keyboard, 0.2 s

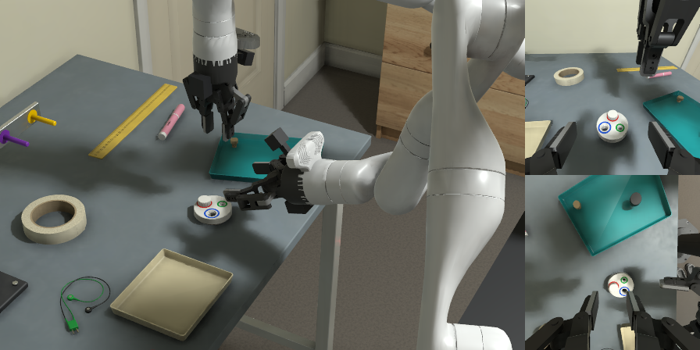R -76 848 1308, 0 100 0, 81 0 -59, 36. L -26 907 1217, -79 37 50, 53 -1 85, 85. Camera 1813, 0 59 81, 100 0 0

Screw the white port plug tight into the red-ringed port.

esc
